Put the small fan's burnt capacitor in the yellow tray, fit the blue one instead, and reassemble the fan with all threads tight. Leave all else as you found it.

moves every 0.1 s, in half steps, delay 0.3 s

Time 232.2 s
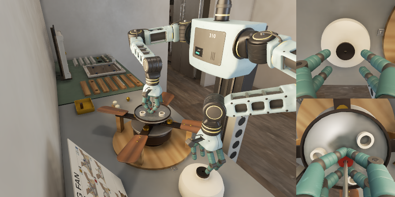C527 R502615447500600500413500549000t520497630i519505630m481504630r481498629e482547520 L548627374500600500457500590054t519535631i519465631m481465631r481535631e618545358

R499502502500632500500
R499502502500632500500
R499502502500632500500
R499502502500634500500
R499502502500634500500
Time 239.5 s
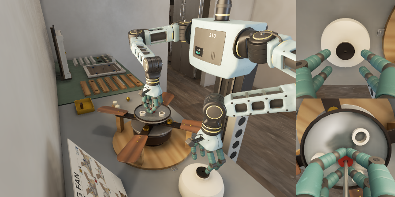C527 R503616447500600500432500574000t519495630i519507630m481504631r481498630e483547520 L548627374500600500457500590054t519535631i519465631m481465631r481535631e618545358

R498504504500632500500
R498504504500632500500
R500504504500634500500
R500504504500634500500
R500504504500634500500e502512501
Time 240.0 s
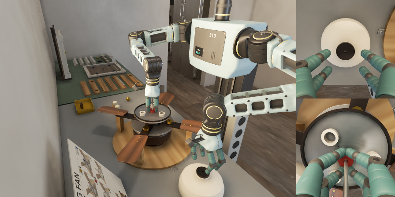C527 R503616447500600500519500598000t519495630i519507630m481504631r481498630e483549520 L548627374500600500457500590054t519535631i519465631m481465631r481535631e618545358

R500504504500632500500
R500504504500632500500
R500504504500632500500
R501504503500634500500
R503504503500634500500
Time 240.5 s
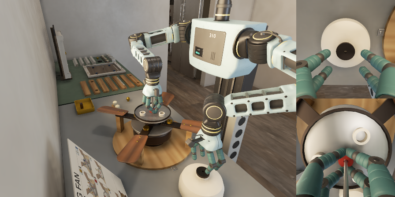C527 R502616447500600500594500533000t519495630i519506630m481506631r481499630e483552521 L548627374500600500457500590054t519535631i519465631m481465631r481535631e618545358

R503504503501626498500
R501504503501588498500r500513492
Rm500476487
hold
R501506503
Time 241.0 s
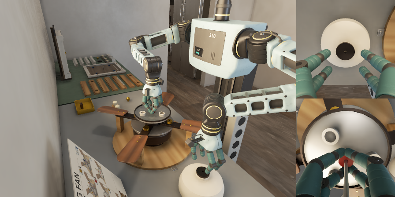C527 R502615447500600500579500438000t519494631i519504630m481511633r481503627e484556521 L548627374500600500457500590054t519535631i519465631m481465631r481535631e618545358

hold
Ri500487492r500509495
Rt500508496i500493495m500482491r500502498
R501506503500502500500t500496499i500506500m500496496r500488503
Rt500489500i500514501m500506498r500478504
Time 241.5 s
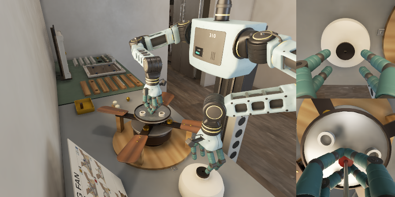C527 R502615447500600500572500430000t519493631i519503630m481512633r481504627e484557521 L548627374500600500457500590054t519535631i519465631m481465631r481535631e618545358

R501500503t500489500i500517502m500508498r500476505
R501476503i500519503r500472506
R500448504i500515502m500504500r500472506e493470497
R500418504i500504500r500483503
R502400505i500499500r500499500
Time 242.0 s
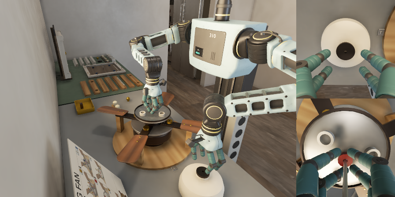C527 R502614447500600500571500430018t519482631i519517631m481517631r481489629e484557521 L548627374500600500457500590054t519535631i519465631m481465631r481535631e618545358

R503392503r500506500
R496396509500496500500
R474430537500474500500
R450472572500448500500i500499500
R431516598500432500500
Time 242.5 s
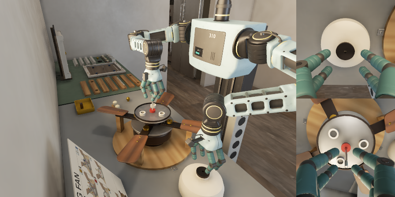C527 R502595447500600500571500430023t519481631i519520631m481519631r481478631e483549521 L548627374500600500457500590054t519535631i519465631m481465631r481535631e618545358

R424544608502424501500
R423558610502422501500
R424562608502420501500
R424562608502422501500
R424564608502422501500
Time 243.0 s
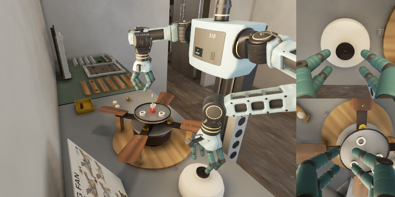C527 R489594465500600499594500467022t519481631i519519631m481519631r481481631e482546538 L548627375500600500457500590054t519535631i519465631m481465631r481535631e618545358

R424564608502422501500
R423562610501422503500
R423562610501422503500
R423562610501422503500
R424562608499420502500
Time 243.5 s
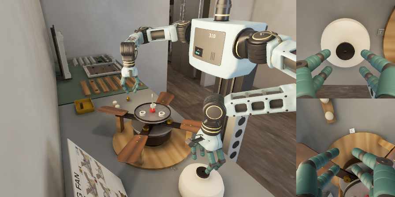C527 R472609489501600500596499529022t519481631i519519631m481519631r481481631e489549562 L548627374500600500457500590054t519535631i519465631m481465631r481535631e618545358

R424564608499420502500
R424564608499422502500
R425564606501424503500
R431572598501428503500e501508498
R440582583501438503500
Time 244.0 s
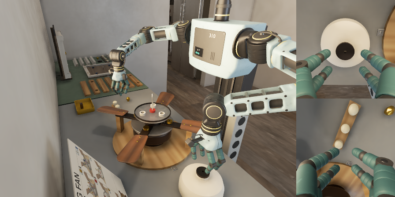C527 R452625516501600499556500583022t519481631i519519631m481519631r481481631e498549574 L548627375500600500457500590054t519535631i519465631m481465631r481535631e618545358

R460582554501458503500
R481572527
R497546507
hold
hold
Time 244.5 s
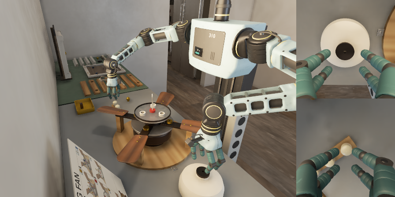C527 R440641532501600500518500598022t519481631i519519631m481519631r481481631e497552572 L548627375500600500457500590054t519535631i519465631m481465631r481535631e618545358

R503498499499500502500
hold
R500502500
R500516500
R503530499
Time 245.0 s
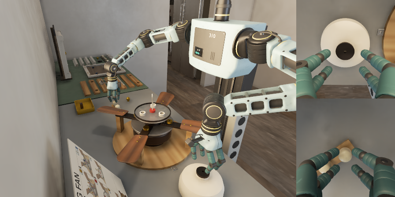C527 R440645533500600500517500599022t519481631i519519631m481519631r481481631e496554571 L548627375500600500457500590054t519535631i519465631m481465631r481535631e618545358

R503538499
R503538499
R504524502
R502510501
hold
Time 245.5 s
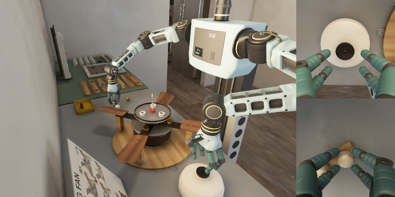C527 R440651533501600500517500599022t519481631i519519631m481519631r481481631e496556569 L548627375500600500457500590054t519535631i519465631m481465631r481535631e618545358

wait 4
R503498499
hold
R503498499
hold
hold
R503498499500498500500t500504501i500495500m500495500r500506500
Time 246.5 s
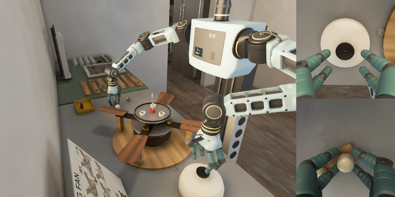C527 R440653533500600500517500598022t519481631i519519631m481519631r481481631e495558568 L548627375500600500457500590054t519535631i519465631m481465631r481535631e618545358

hold
Rt500505500i500495500m500495500r500506500
Rt500506500i500495500m500495500r500506500
Rt500506500i500495500m500495500r500506500
R502498501t500505500i500495500m500495500r500506500
R502488501t500506500i500499500m500494500r500501500
R502476501t500506499m500494499r500500499
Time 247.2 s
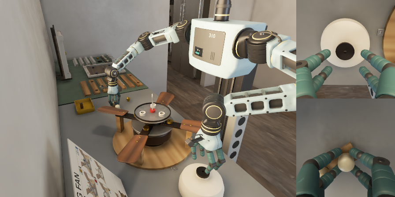C527 R440653532500600500516500599011t519487631i519514631m481514631r481487631e495558568 L548627375500600500457500590054t519535631i519465631m481465631r481535631e618545358

R505450498m500493499
R510426492t499506497i500490496m500490496r500511496
R526402472t499515492i500476488m500478488r500525488
R542390451t499522486i500465478m500467477r500535478
R559396428t499523485i500465476m500466475r500534476
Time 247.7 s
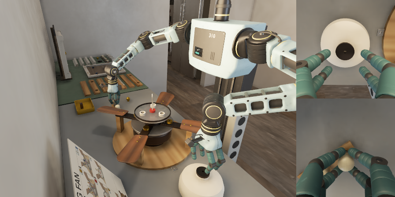C527 R441649532500600500516500599004t519493632i519513632m481509632r481489631e496556570 L548627375500600500457500590054t519535631i519465631m481465631r481535631e618545358

R571410412
R581424401
R583430395e481486480
R586434394
R587434397
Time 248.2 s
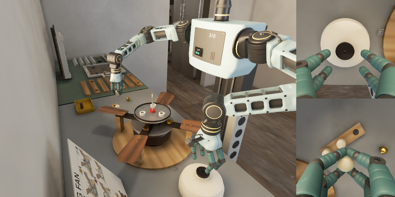C527 R452625518499600500516500599000t520497629i519507630m481506631r481495630e498548575 L548627375500600500457500590054t519535631i519465631m481465631r481535631e618545358

R587434397
R587434397
R588434395
R586434394
R585434396
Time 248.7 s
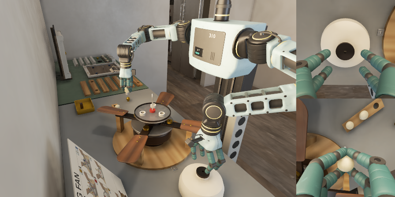C527 R471610494499600500516500599000t520497629i519507630m481506631r481495630e491547566 L548627375500600500457500590054t519535631i519465631m481465631r481535631e618545358

R585434396
R587434397
R587434397e481472374
R586434399
R583442400
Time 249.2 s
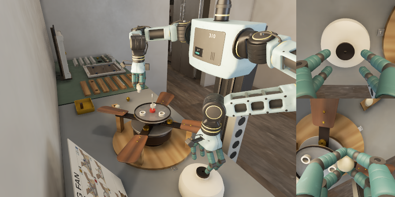C527 R490595470500600500516500599000t520497629i519507630m481506631r481495630e482545543 L548627374500600500457500590054t519535631i519465631m481465631r481535631e618545358

R583476401
R574518411
R552572440
R527610470
R510612493
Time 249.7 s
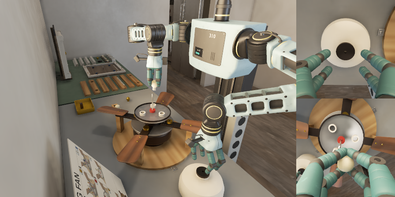C527 R509584446500600501516499599000t520497629i519507630m481506631r481495630e483540514 L548627374500600500457500590054t519535631i519465631m481465631r481535631e618545358

R503590503
R500554504497500501500
R500524504
hold
hold
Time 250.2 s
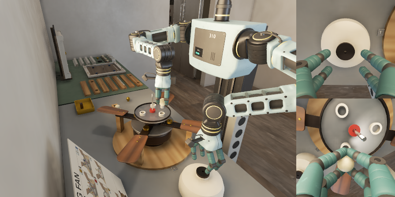C527 R514605440500600501516499599000t520497629i519507630m481506631r481495630e485549510 L548627375500600500457500590054t519535631i519465631m481465631r481535631e618545358

hold
hold
hold
R500500504
hold
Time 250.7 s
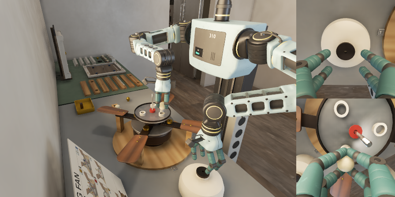C527 R514606440500600500517500599000t520497629i519507630m481506631r481495630e485550511 L548627374500600500457500590054t519535631i519465631m481465631r481535631e618545358

hold
R500498504
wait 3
R501508503
R501514503
R501518503
R499516502
R501510503
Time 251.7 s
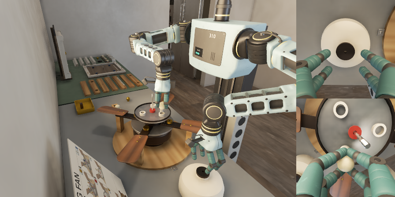C527 R513607440500600500517500599000t520497629i519507630m481506631r481495630e485550511 L548627374500600500457500590054t519535631i519465631m481465631r481535631e618545358

hold
hold
hold
R501504503
R501510503
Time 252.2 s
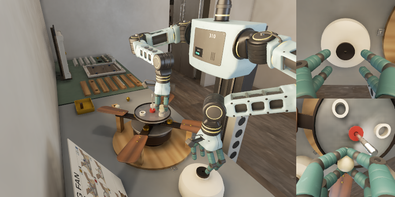C527 R513610440500600500517500599000t520497629i519507630m481506631r481495630e485551511 L548627374500600500457500590054t519535631i519465631m481465631r481535631e618545358

R501514503
R500514504
R500514504
R500516504t498520488
R498516504
hold
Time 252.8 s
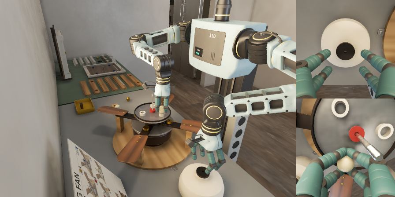C527 R513612440500600500517500599000t520497629i519507630m481506630r481495630e485552511 L548627374500600500457500590054t519535631i519465631m481465631r481535631e618545358

R500508504
R500502504
R500496504
R500492504
R500490504
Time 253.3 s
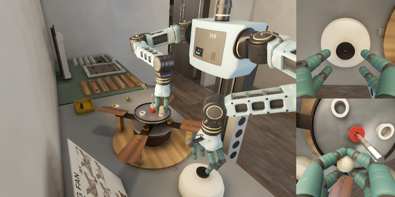C527 R513612440500600500517500599000t520497629i519507630m481505630r481495630e485552511 L548627374500600500457500590054t519535631i519465631m481465631r481535631e618545358

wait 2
Rt499519488i500468478m500469477r500532477
Rt499512493i500477486m500478485r500523485
Rt499496499i500496496m500497496r500503496
Rt499485502i500510501m500512501r500488501
Rt499484502i500513501m500514501r500486501
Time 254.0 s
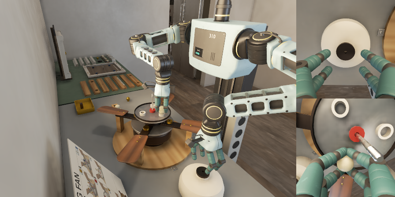C527 R513612440500600500517500599000t520497629i519507630m481505630r481495630e485552511 L548627374500600500457500590054t519535631i519465631m481465631r481535631e618545358

R501494503t499484502i500514502m500516502r500486502
Rt499492501i500508501m500509501r500489501
Rt499499500i500502500m500503500r500497500
Ri500499500m500499500r500501500
hold
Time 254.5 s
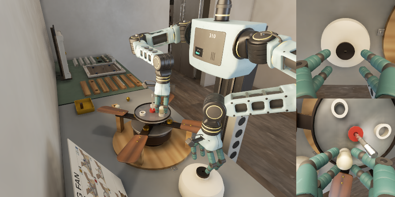C527 R513611440500600500517500599024t519480631i519519631m481519631r481481631e485552511 L548627374500600500457500590054t519535631i519465631m481465631r481535631e618545358

hold
R501500503t500501500
hold
R501502503
R501496503
R501472503
R501444503
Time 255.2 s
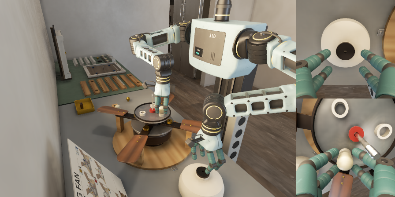C527 R513611440500600500517500599023t519481631i519519631m481519631r481481631e485552511 L548627374500600500457500590054t519535631i519465631m481465631r481535631e618545358

R503418503
R500400504
R495388511500498500500
R486388520500494500500
R462422549500486500500
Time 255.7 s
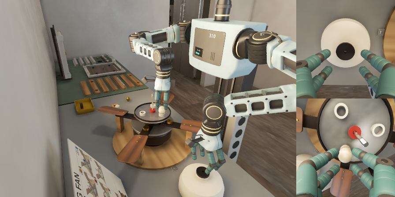C527 R513603440500600500517500599022t519481631i519519631m481519631r481481631e485548511 L548627374500600500457500590054t519535631i519465631m481465631r481535631e618545358

R437468579501476498500
R421516596501470498500
R417548600502470501500
R418566601502470501500
R422572598502470501500
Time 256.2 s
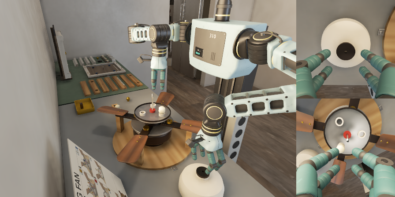C527 R507583447500600499509501600022t519481631i519519631m481519631r481481631e482540519 L548627374500600500457500590054t519535631i519465631m481465631r481535631e618545358

R422572598502470501500
R422570598502470501500
R422570598502470501500
R420570598501470503500
R420572598501470503500
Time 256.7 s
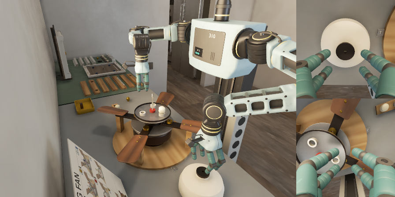C527 R488597469500600499485501599022t519481631i519519631m481519631r481481631e483546546 L548627374500600500457500590054t519535631i519465631m481465631r481535631e618545358

R420572598499470502500
R420570598500470500500
R420570598500470500500
R423570597501468503500e520500529
R424572595501470503500
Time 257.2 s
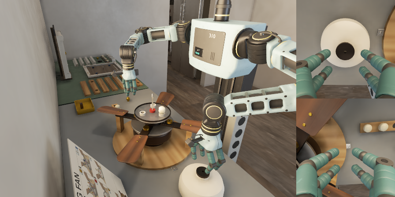C527 R470614491500600500461501592022t519481631i519519631m481519631r481481631e491549565 L548627375500600500457500590054t519535631i519465631m481465631r481535631e618545358

R430578587501472503500
R440588574499476502500
R460586548
R481572522
R496544505501498503500
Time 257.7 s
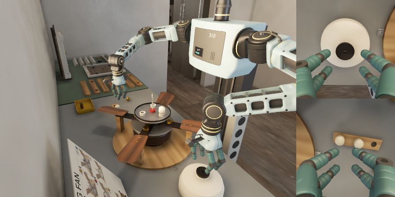C527 R452631513501600500441501581022t519481631i519519631m481519631r481481631e495550571 L548627375500600500457500590054t519535631i519465631m481465631r481535631e618545358

hold
R503504499
R503500499499500502500
hold
hold
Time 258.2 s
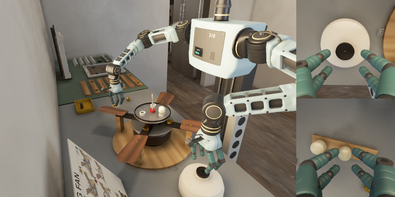C527 R446645519501600500435500576022t519481631i519519631m481519631r481481631e494555568 L548627375500600500457500590054t519535631i519465631m481465631r481535631e618545358

hold
hold
R503498499
R502498496
hold
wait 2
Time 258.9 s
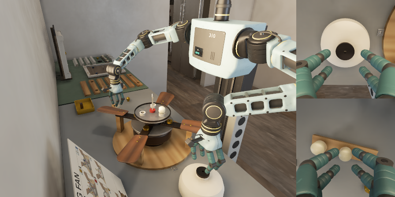C527 R447645519500600500435500576022t519481631i519519631m481519631r481481631e494555568 L548627375500600500457500590054t519535631i519465631m481465631r481535631e618545358

R504516502
R504532502
R503542503
R503538503
R502524501
hold
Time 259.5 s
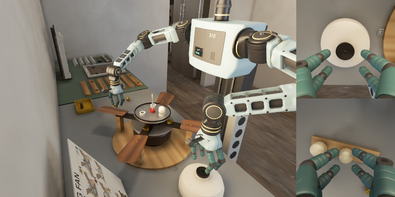C527 R447649519500600500435500576022t519481631i519519631m481519631r481481631e494557566 L548627375500600500457500590054t519535631i519465631m481465631r481535631e618545358

R502502501
hold
hold
Rt500505500i500495500m500495500r500505500
hold
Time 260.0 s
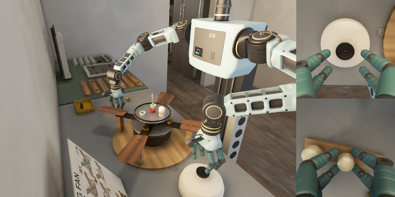C527 R447653519500600500435500576022t519481631i519519631m481519631r481481631e494558565 L548627375500600500457500590054t519535631i519465631m481465631r481535631e618545358

Rt500505500i500495500m500495500r500505500
Rt500505500i500495500m500495500r500505500
Rt500505500i500495500m500495500r500505500
Rt500505500i500495500m500495500r500505500
R501490503t500505500i500495500m500494500r500505500
R502478501t500501499i500498499m500498499r500502499
